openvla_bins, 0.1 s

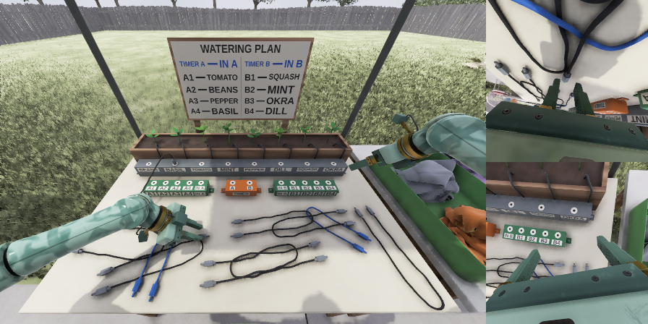R 420 1 546, -15 31 94, 94 -24 23, 110. L -150 233 538, 63 52 57, -10 -67 73, 28. Base. Head 0 43. Camera 573, 0 -73 -68

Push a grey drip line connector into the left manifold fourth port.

128 128 128 128 128 128 255 128 130 130 128 128 128 64 128 128 128 128 128
